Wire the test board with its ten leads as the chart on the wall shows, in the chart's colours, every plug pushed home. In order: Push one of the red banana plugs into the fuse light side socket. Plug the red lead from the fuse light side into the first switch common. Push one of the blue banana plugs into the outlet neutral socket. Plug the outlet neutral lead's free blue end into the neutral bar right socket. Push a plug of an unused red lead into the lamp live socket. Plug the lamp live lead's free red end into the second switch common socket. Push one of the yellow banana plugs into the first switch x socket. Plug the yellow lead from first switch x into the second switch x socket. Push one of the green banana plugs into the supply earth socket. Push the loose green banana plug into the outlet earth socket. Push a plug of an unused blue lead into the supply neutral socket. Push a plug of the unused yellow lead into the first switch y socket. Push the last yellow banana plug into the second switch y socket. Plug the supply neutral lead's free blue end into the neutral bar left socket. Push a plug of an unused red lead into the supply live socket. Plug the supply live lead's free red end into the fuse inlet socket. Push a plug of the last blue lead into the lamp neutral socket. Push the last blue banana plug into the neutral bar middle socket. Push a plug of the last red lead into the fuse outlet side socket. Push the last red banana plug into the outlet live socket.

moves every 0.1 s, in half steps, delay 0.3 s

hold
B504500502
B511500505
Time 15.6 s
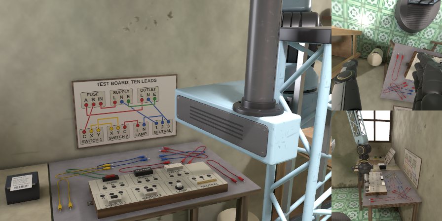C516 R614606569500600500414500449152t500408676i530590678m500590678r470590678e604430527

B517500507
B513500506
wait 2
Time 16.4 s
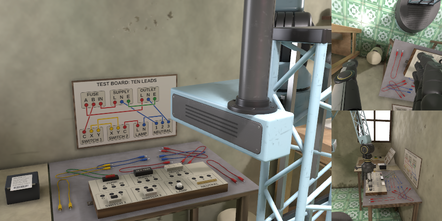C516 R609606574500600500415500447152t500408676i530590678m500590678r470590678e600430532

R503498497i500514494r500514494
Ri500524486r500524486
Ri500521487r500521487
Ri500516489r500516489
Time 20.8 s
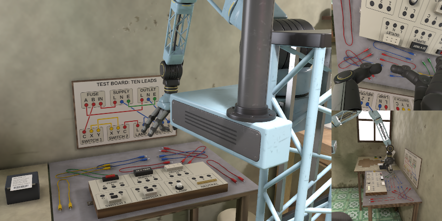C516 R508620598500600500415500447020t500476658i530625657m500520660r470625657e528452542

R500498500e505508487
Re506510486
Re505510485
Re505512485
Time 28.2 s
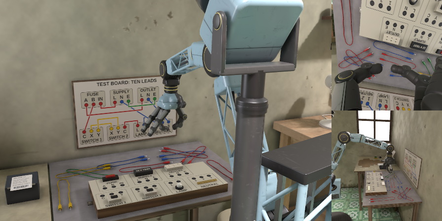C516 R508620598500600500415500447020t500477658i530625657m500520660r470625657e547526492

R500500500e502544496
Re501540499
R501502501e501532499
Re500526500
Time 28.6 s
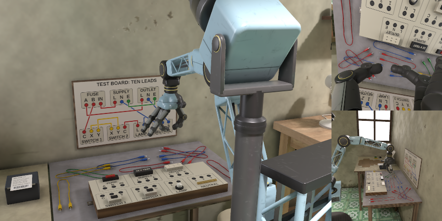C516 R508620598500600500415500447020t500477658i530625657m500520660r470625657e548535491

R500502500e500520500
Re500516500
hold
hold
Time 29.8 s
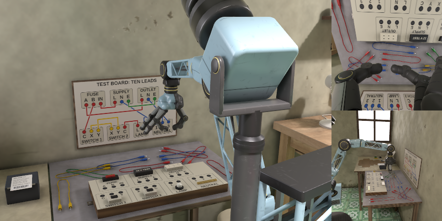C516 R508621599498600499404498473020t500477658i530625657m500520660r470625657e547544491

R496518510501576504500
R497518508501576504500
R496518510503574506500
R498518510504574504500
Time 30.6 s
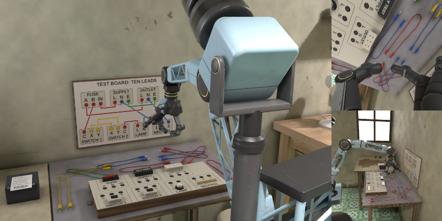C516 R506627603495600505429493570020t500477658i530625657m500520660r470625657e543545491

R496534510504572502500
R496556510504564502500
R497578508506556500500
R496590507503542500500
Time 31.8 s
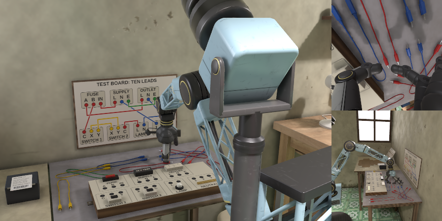C516 R505661608502599512513488598020t500477658i530625657m500520660r470625657e529551495

hold
hold
R500512500
R499526501
R499536501
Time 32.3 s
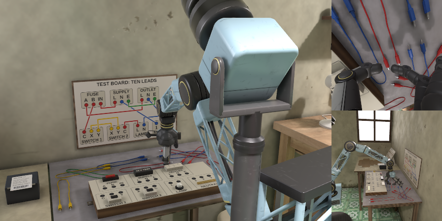C516 R505663608501599512513488598020t500477658i530625657m500520660r470625657e529551495

R499532501
R500524500
R501514499
R501506499
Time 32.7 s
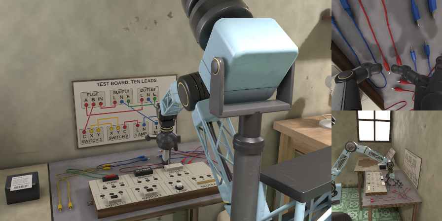C516 R504668608502599512513488598020t500477658i530625657m500520660r470625657e528553497

hold
Rt500499501
hold
Rt500499502
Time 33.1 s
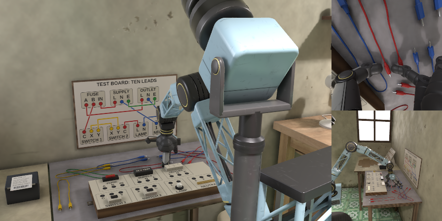C516 R504670608501599512513488598019t500478657i530625657m500520660r470625657e527553498

R501502501
R503500503
R504500502t500498502
hold
R503502500t500501500m500498500
Rt500505500m500495500
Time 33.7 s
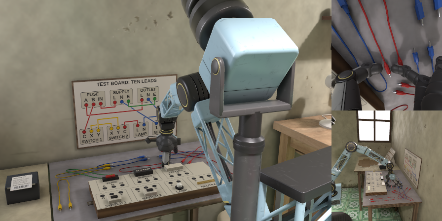C516 R504670608501599512513488598020t500478658i530625657m500520660r470625657e527553498

hold
Rm500495500
Rt500504500m500495500
Rm500495500
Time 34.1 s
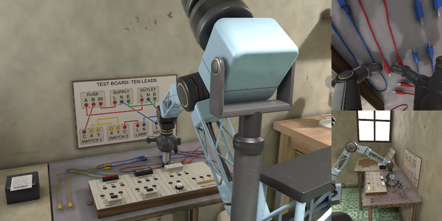C516 R505670608501599512513488598017t500478658i530625657m500519660r470625657e528553498

Rt500504500m500495500
Rt500500499m500499499
Rt500502498i500496503m500495497r500496503
Rt500503498i500493506m500494497r500493506
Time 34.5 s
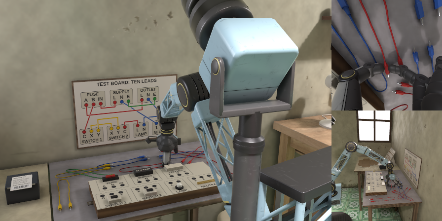C516 R505670608501599512513488598006t500483658i530625657m500512660r470625657e528553498

Ri500492506r500492506
Ri500492506r500492506
Ri500492506r500492506
Ri500492505r500492505
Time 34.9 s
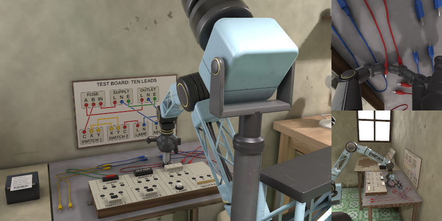C516 R505670608501599512513488598005t500483657i530621660m500512660r470621660e528553498

Ri500492505r500492505
Ri500492505r500492505
Rt500505498m500492496
Rt500508496i500495503m500487493r500495503e513498505
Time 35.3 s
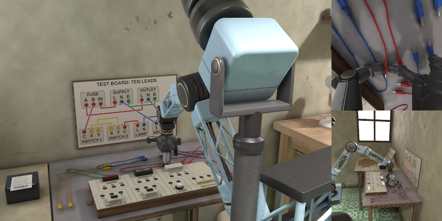C516 R505670608501599512513488598005t500483658i530610668m500511660r470610668e528553498

R500502500t500509495i500494503m500486491r500494503e524496508
Ri500493504r500494503e529496511
Ri500492504m500485491r500494503e528498512
Re527498513
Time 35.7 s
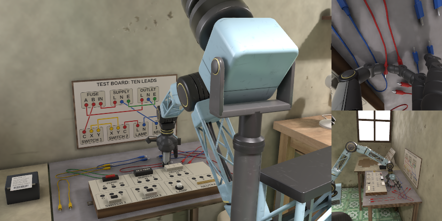C516 R505670608502599512513488598005t500483658i530604672m500511660r470603672e530553498

Re525498512
Re525498512
Re525498512
Re525498512
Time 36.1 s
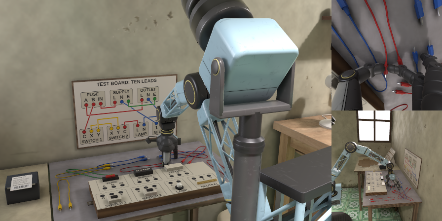C516 R505670608502599512513487598005t500483658i530596675m500511660r470598675e535552500

Re525500512
R500500500
hold
R500494500
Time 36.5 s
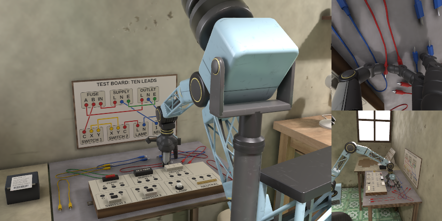C516 R505670608502599512513487598005t500483658i530596676m500511660r470598675e539552502

R500488500
R500472500
R499456499500502503500
R497442494501510507500
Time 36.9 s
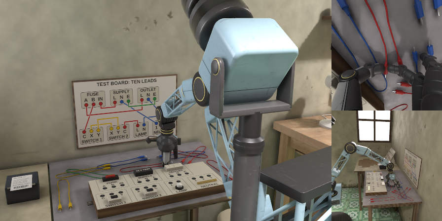C516 R505669608502599512513488598005t500483658i530596676m500511660r470597675e541551502

R495436491505522514500
R493446487509532521500
R493464481513540526500
R493484479516546526500
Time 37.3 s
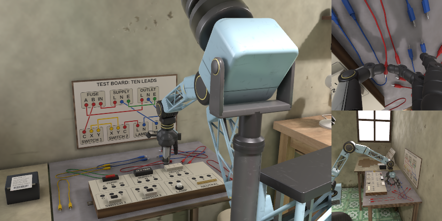C516 R505662607500599513516488598005t500483658i530596676m500511660r470596676e543550499

R492494480519546526500
R491498481522546526500
R493500481525544523500
R491500481525540520500
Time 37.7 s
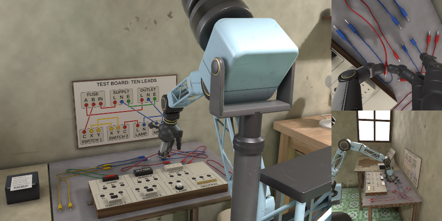C516 R503654605489597523543484589005t500483658i530596676m500511660r470596676e547544489

R493500484522536515500
R493500487521532510500
R493500487520526509500
R493500487517522506500e494494473
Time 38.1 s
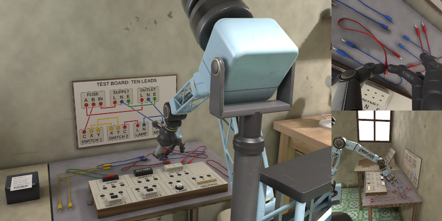C516 R501654601484588544573480566005t500483658i530596676m500511660r470596676e549539475

R496500490514520506500e492496477
R495500489513520505500e485498478
R492502488514518503500e479500478
R495506489514518503500e476500481
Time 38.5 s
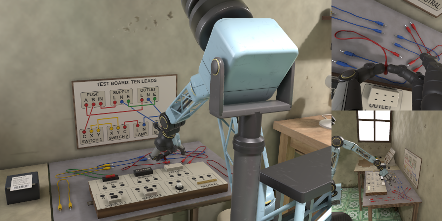C516 R500654599488581557584478549005t500483658i530596676m500511660r470596676e547537469

R495506491511514503500e479502487
hold
hold
hold
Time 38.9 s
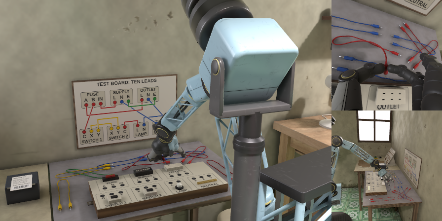C516 R499654598493576565590476537005t500483658i530596676m500511660r470596676e544537466

hold
R503506494
R504512490t500508496i500499501m500488493r500499501
R507516487499500499500t500507497m500490495
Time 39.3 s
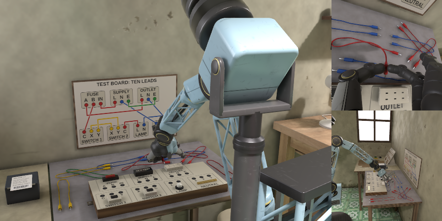C516 R499655597495574567591476534005t500483658i530596676m500511660r470596676e542538465

R507514487t500506497m500491495
R506512486i500499500m500492496r500499500
R503508486499502499500t500505498
R504502490492504497500t500504498m500493496
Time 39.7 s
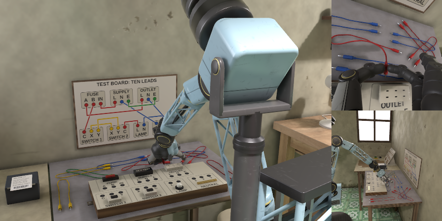C516 R500657595495575566591476534004t500484658i530595676m500511660r470595676e542537465

R502494493482506492500
R502490496475508491500
R497492494472508491500i500501499m500494497r500501499
R499492496471506489500i500502499r500502499
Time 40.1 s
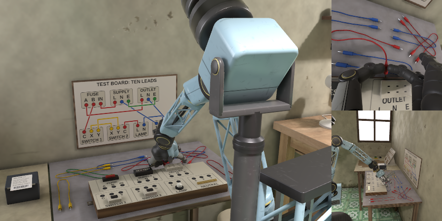C516 R501658593497577564591475533004t500484658i530594676m500511661r470594676e542537464

R500492494469506488500i500503499r500503499
R500494494469508488500i500503499r500503499
R500494494471508489500
R500494497471508489500i500501499r500501499
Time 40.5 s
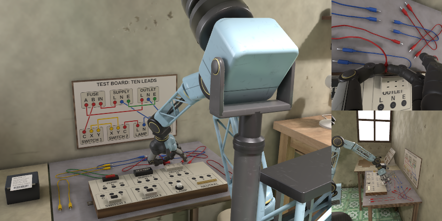C516 R501656591506588548591476534005t500484658i530595676m500511661r470595676e543538469

R502494496471508489500
R502496496471508489500
R502496496472508488500
R502496496471508487500e475526552
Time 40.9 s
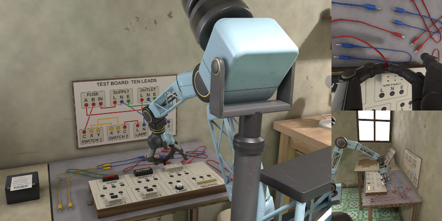C516 R501655589514595529591476533005t500484658i530598675m500511661r470598675e539541476

R502498496469508488500
R506498497469508488500i500501500r500501500
R504500496471508489500
R502500496478506491500
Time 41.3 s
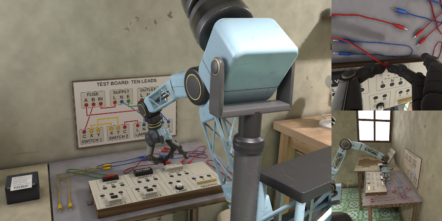C516 R501654588524597506591476533004t500484658i530598674m500511661r470598674e533546487

hold
hold
hold
hold
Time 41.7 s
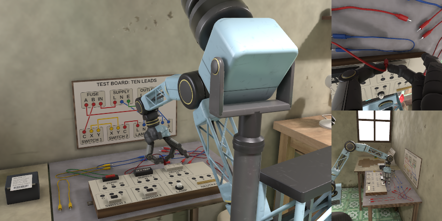C516 R502654586529595491591476534004t500484658i530599674m500511661r470599674e529551495

Rt500507496i500504498m500489494r500504498
R501498501t500512493m500482488
R500494503t500515490i500501500m500477484r500500499
R500486503i500496502r500496502
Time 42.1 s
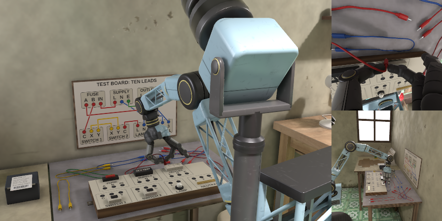C516 R502654586529595490591476534004t500484658i530600674m500511661r470600674e529551495

R497474503i500494503m500476484r500495503
R493462501t500515490r500496502
R480458488500500503500i500496502r500496502
R465460472
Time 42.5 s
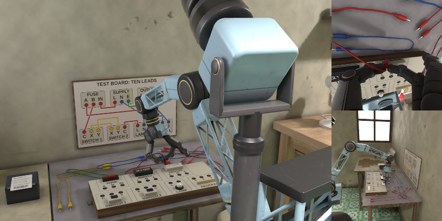C516 R502652587529595491591476534004t500484658i530600674m500511661r470599674e529551495

R449468455501500507500
R439480445501498510500
R435492438500498511500
R432498437500498511500
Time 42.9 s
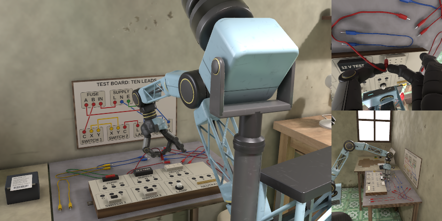C516 R497644584528596491591477533004t500484658i530596676m500511661r470595676e530550492

R429500437501500513500
R431498436501500513500
R432500437501500513500
R432500437500500514500
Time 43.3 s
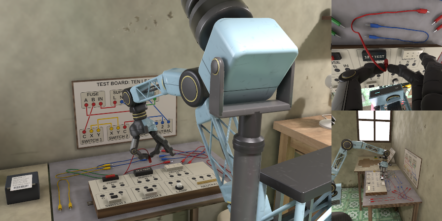C516 R483643572520598492592484534004t500484658i530595676m500511661r470595676e530547485

R434500436500500514500
R432498437501500513500
R431502436500498511500
R434506439500500511500
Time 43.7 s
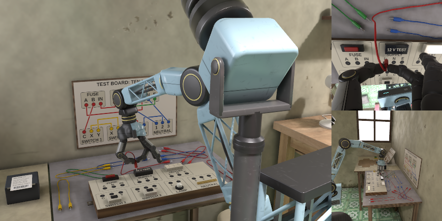C516 R469643559512599493594491534004t500484658i530595676m500511661r470595676e531544479

R441512446500500508500
R452516455501500507500
R470522471
R486522485
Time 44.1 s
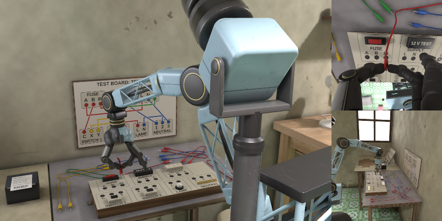C516 R455644547504600493594498534004t500484658i530595676m500511661r470595676e531543474

hold
R500506500
hold
hold
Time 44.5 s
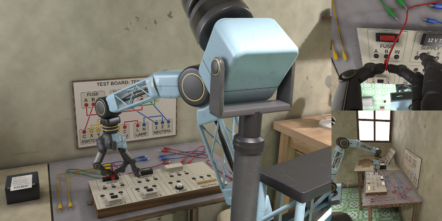C516 R450648542502600494594500534004t500484658i530595676m500511661r470595676e529543473

hold
R501504499503500503500
R503510497504500504500
R503512497504500504500
R501512499504500504500
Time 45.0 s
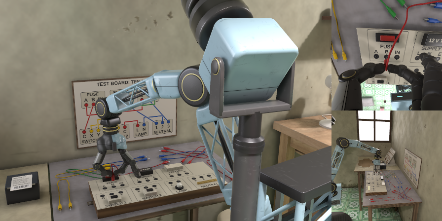C516 R450648542502600494594500534004t500484658i530595676m500511661r470595676e529543473

R501512499
R503512500
R501510501
R500510500
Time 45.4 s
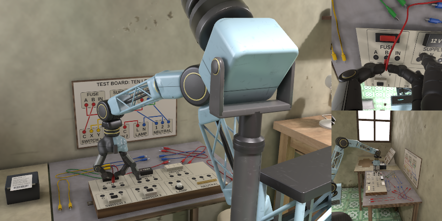C516 R450651542500600496594502535004t500484658i530595676m500511661r470595676e531542471

hold
hold
hold
R500506500
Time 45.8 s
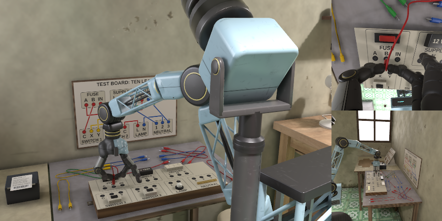C516 R450652542499600497594502535004t500484658i530595676m500511661r470595676e531542471

R500510500
R500514500
R500516500
R500514500
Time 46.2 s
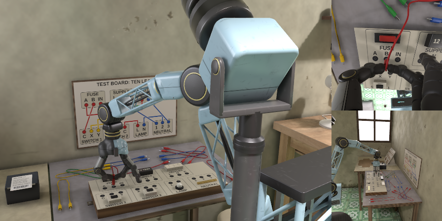C516 R450653542499600497594502535004t500484658i530595676m500511661r470595676e530542471

R500516500
R500518500
R501520499
hold
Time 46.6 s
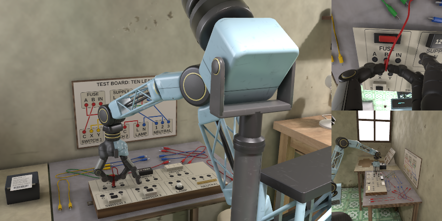C516 R450654542499600497594502535004t500484658i530595676m500512660r470595676e530542472

hold
hold
R500504500
R500498500t500512493m500481489
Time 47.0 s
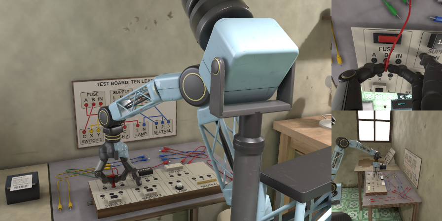C516 R450656542499600497594502535004t500484658i530595676m500511660r470595676e530543472

Rt500504498m500493497
Rt500499500m500500499
Rm500501500
Rt500499500
Rt500498500m500502500
Rt500496500m500504500
Rt500493500i500510495m500508500r500510495
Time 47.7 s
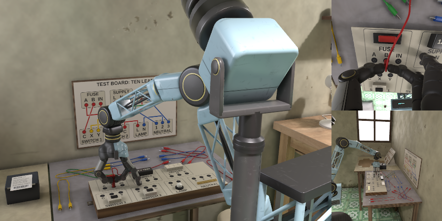C516 R450656542499600497594502535006t500483658i530595676m500512661r470595676e530543472

Rt500495500i500517491m500507500r500519490
Ri500517490r500522486
Ri500515490r500514490
Ri500511491r500509492
Ri500510492r500511491
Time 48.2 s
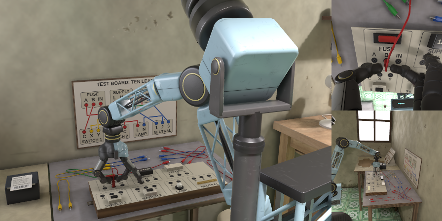C516 R450656542499600497594502535019t500477658i530608670m500519661r470610669e530543472

Rt500501500i500505496
Rr500508493
Ri500503497r500504497
hold
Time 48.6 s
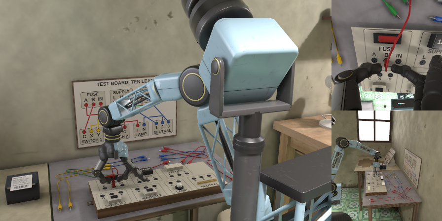C516 R450656542499600497594502535021t500477658i530620661m500520661r470620662e530543472

hold
R501494499t500497500m500503500
R502488496t500493500m500507500
R504482493t500490500m500510499
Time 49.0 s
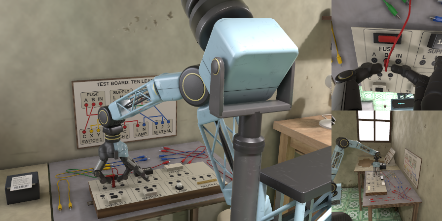C516 R450656542499600497594502535020t500478658i530624657m500520661r470624657e530543472

R504480490t500488501m500511499
R505474487t500488504m500511504
R505470485t500490508m500511509
R506468483t500493507m500507508
